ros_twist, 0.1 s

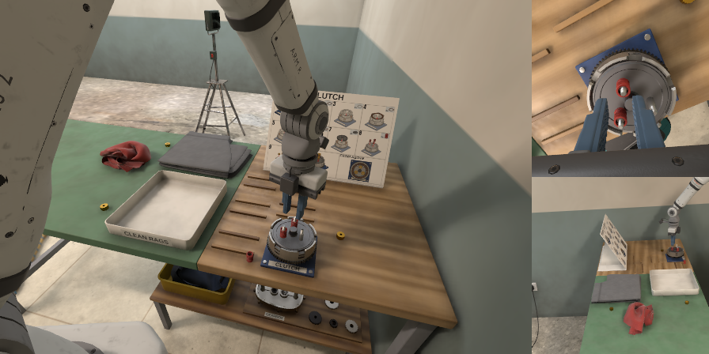R 400 -345 943, 0 0 -100, -62 -78 0, 23. Base. Camera -28 -242 1333, 82 -7 -57, -7 -100 3

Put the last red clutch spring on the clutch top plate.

twist: {linear: {x: -0.057, y: 0.137, z: 0.028}, angular: {x: 0.00, y: 0.00, z: -0.70}}
gripper: {position: 0.023}
cmd_vel: {linear: {x: 0.000, y: 0.000}, angular: {z: 0.00}}
